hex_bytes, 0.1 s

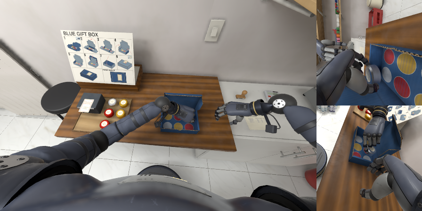R 337 549 264, 0 100 0, -91 0 41, 52, tips 15 13 125, 21 80 126, 4 81 126, -13 81 122, -28 83 109. L 168 606 322, 37 78 51, -81 0 59, 34, tips 15 -12 125, 15 -79 125, 6 -45 63, -10 -43 56, -22 -42 50. Base. Head 7 57. Camera 1545, 0 84 54, 100 0 0

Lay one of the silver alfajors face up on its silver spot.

8008008008008008007428008008008008008008008008008008008008008008008177FD89B800800800CD1800800800800800800800800800800800800800800800800800800800800
